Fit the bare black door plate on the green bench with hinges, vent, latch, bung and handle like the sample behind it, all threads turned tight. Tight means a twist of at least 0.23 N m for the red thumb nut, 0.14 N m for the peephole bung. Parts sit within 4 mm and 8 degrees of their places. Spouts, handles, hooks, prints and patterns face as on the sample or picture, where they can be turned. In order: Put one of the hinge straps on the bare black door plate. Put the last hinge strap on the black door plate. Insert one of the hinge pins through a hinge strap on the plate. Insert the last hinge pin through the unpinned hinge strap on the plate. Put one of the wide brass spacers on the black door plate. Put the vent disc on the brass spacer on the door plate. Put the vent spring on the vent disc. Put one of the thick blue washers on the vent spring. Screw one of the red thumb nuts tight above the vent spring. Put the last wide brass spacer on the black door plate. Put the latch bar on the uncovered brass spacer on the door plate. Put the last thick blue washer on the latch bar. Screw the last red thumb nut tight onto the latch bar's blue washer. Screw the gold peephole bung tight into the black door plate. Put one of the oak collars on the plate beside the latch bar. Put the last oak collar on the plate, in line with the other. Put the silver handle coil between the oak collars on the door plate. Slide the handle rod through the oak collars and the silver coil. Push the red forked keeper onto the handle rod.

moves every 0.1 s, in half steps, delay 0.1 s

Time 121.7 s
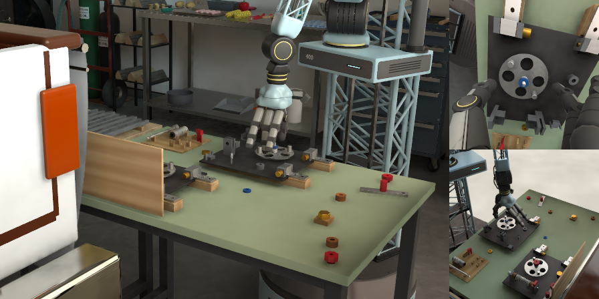C519 R541653718500600500458500409141t500416679i530625657m500580680r470625657e582476738

hold
Rt500497499
R504498498500496500500t500502499m500495500
R510494494500488500500t500506500m500491500
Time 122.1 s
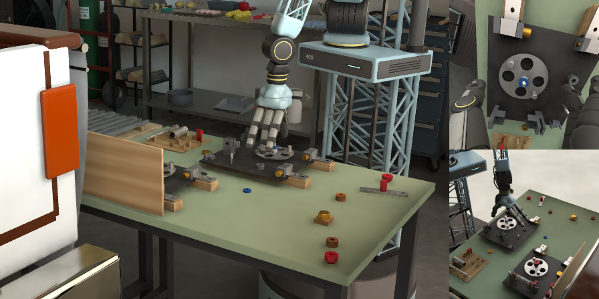C519 R541653718500600500459500409152t500408676i530625657m500590678r470625657e582476738

R520492492500478500500t500509500m500489500
R528492489500470500500t500510500m500490500
R534492487500466500500t500510500m500490500
R536494485500464500500t500508500m500489500e524494503
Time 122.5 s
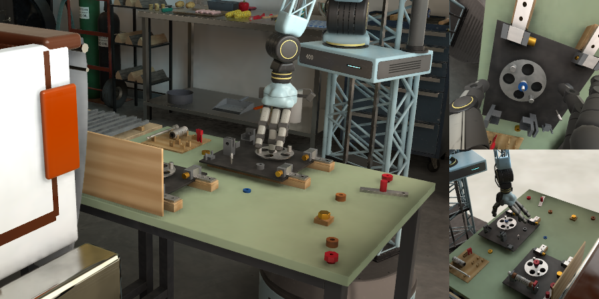C519 R546651716500600500476500403135t500419676i530625657m500577678r470625657e585474740

R538494485500462500500t500507500m500489500e524494501
R536496485500464500500t500506499m500489500e518494502
R536496485500464500500t500507499m500489500e514494502
R536498485500462500500t500507499m500489500e514496502
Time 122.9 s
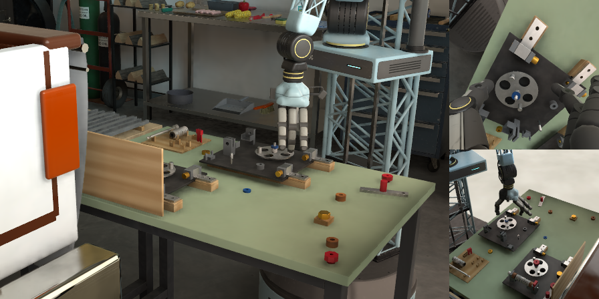C519 R554650713500600500504500400113t500427676i530625657m500563678r470625657e589473740

R538498485500462500500t500508500m500488500e514496502
R536498485500464500500t500509500m500488500e512498502
R536498485500464500500t500509500m500488500
R536498485500464500500t500510500m500489500
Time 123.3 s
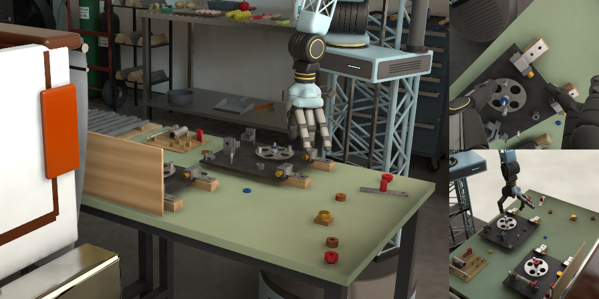C519 R563650709500600500532500405090t500436676i530625657m500549678r470625657e592472741

R538498483500464500500t500510500m500489500
R538498483500464498500t500510500m500488500
R536500485500462498500t500509500m500488500
R536500485500462500500t500509500m500495500
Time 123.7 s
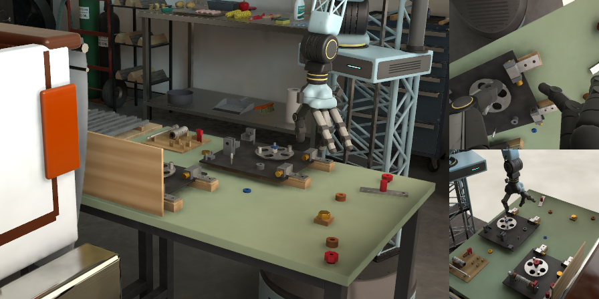C519 R571650706500600500557500418066t500447676i530625657m500536678r470625657e595472741

R536500485500464500500t500510500m500496500
R538500485500464500500t500512500m500498500
R536502485500464500500t500512500
R538502485500464500500t500512500
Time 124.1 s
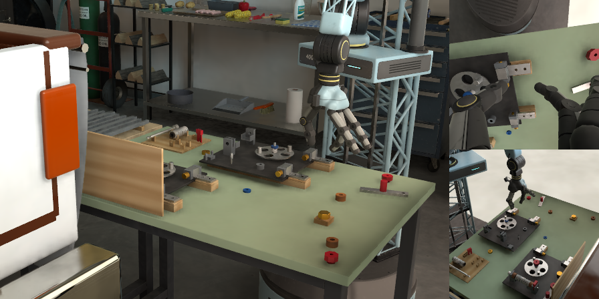C519 R579650703500600500578500438050t500458676i530625657m500531678r470625657e598472740

R538500485500462500500t500502499i500498501m500495499r500498501
R536500485500462500500t500501500i500500501m500499500r500499500
R536502483500464498500t500503500i500501500r500501500
R536502483500464498500t500503500i500501500m500499500r500501500
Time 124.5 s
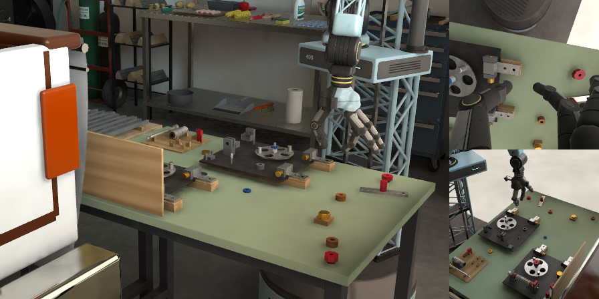C519 R588650699500600500593500462041t500464676i530624657m500528678r470623658e601472739

R536502485500464500500t500505499i500494505m500495499r500497503e518504494
R538504487500464500500t500502500i500499500m500501500r500500501e520504492
R538504485500462500500e514506492
R536504485500462500500e510504494
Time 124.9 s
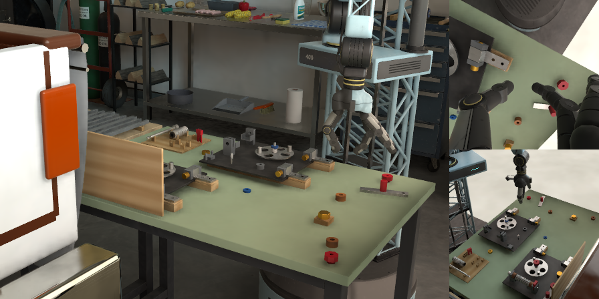C519 R596651696500600500599500490036t500468676i530621659m500527678r470623658e604473738

R536504485500464500500e510506492
R538504485500464500500i500501500m500501500r500501499e510506492
R536506485498464498500e510506492
R536506485498464498500e508508492
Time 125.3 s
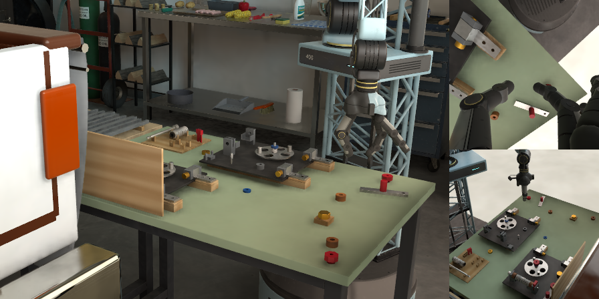C519 R604652692500600500598500518038t500468676i530625656m500529678r470624657e607475736

R536506485500462500500e508508490
R536508485500462500500
R536510485500464500500
R534510487500464500500
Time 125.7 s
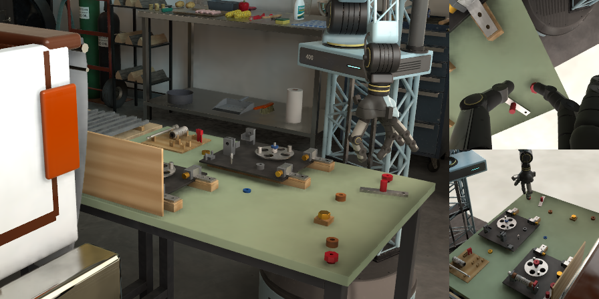C519 R612654689500600500589500545039t500468676i530625657m500529678r470625657e609477733

R536512487500464500500
R532514487500466500500
R526516489500470500500
R520514492500474498500
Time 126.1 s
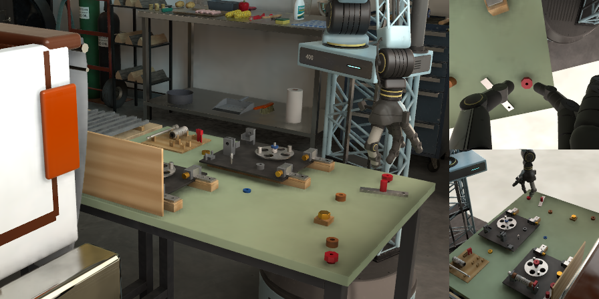C519 R620657686500600500574500567039t500468676i530625657m500529678r470625657e611480730

R512508496500484498500
R504504498498494500500
hold
R500500502500500500500
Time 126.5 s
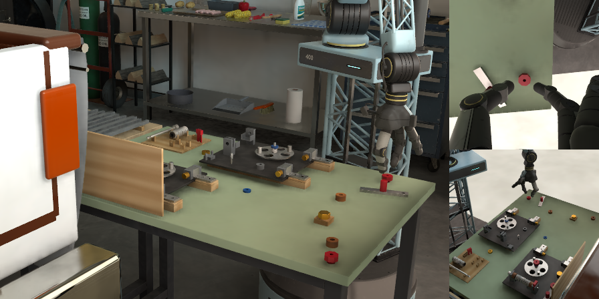C519 R622658685500600500567500575039t500468676i530625657m500529678r470625657e611482729

hold
hold
hold
R500506502
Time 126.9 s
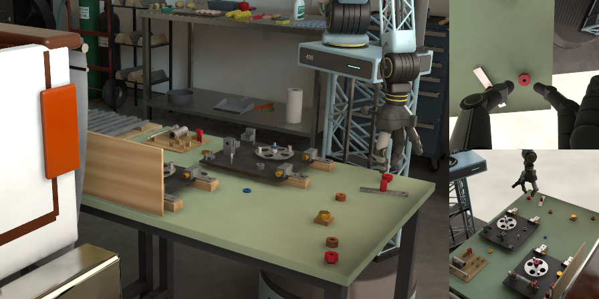C519 R622658685500600500567500575039t500468676i530625657m500529678r470625657e611482729

R500516502500502500500
R500524502
R500526500
R500526502
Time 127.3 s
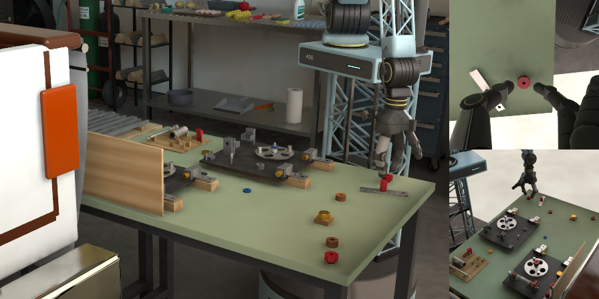C519 R622663686500600500567500574039t500468676i530625657m500529678r470625657e611485726

R500524502
R500516500
R500508500
hold
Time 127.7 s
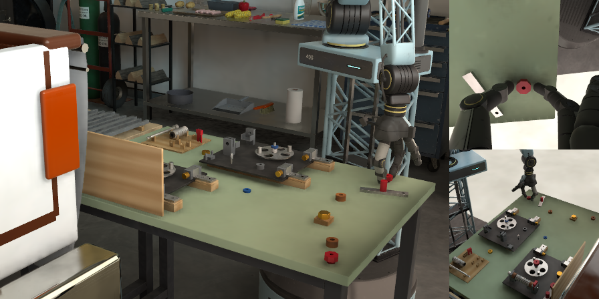C519 R622667686500600500567500574039t500468676i530625657m500529678r470625657e612488723

hold
R500500500t500502500m500499500
Rt500505500m500495500
Rt500505500
Rt500505500m500495500
Rt500505500m500495500
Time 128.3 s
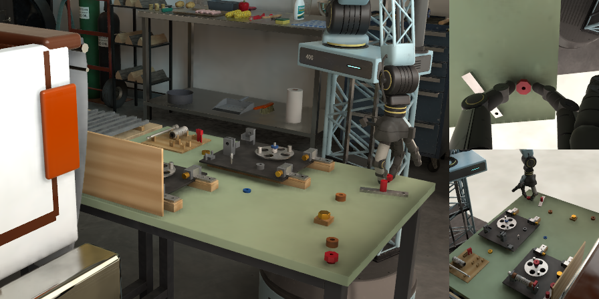C519 R622667686500600500567500574031t500472676i530625657m500525678r470625657e612488723

Rt500505500m500495500
Rt500501500m500499500
Rt500504498i500498501m500493497r500497502
Rt500508497i500495505m500486495r500493506
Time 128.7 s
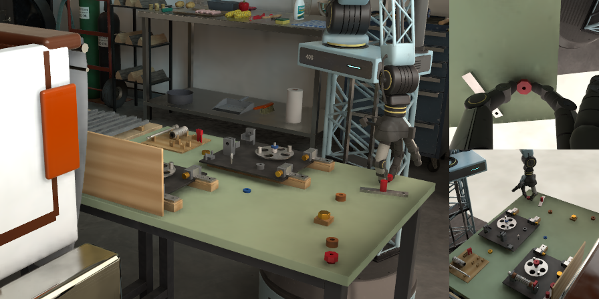C519 R622667686500600500567500574026t500474676i530624658m500523678r470624657e612488723

Rt500511496i500493506m500482493r500493506
Ri500492506r500492506
Rt500512496i500492506r500492506
Ri500492506r500492506
